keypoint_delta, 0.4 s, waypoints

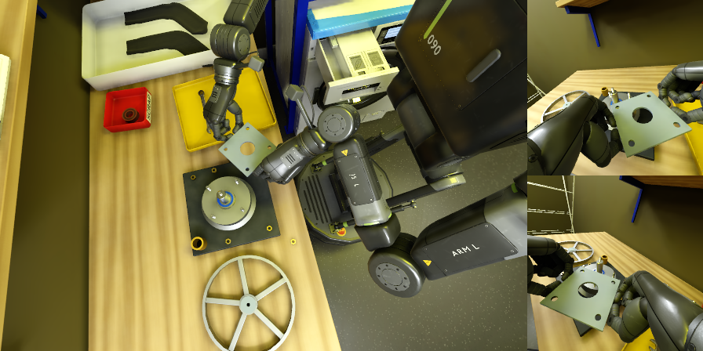R -113 581 302, 25 90 -37, -69 -10 -72, 0, tips 17 38 106, 19 56 108, 6 43 74, -9 40 66, -21 39 60. L -31 581 221, -37 90 23, 68 10 72, 0, tips 17 -38 106, 19 -56 108, 6 -44 74, -10 -40 66, -21 -39 60. Base. Camera 710, -5 95 31, 100 6 0

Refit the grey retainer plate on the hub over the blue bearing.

R499491462483501486477501493t503498501i500500501m500500500r500500500l500500500 L455491441522499520508498522t503501501i499499500m500500500r499500500l500500500 B500500500
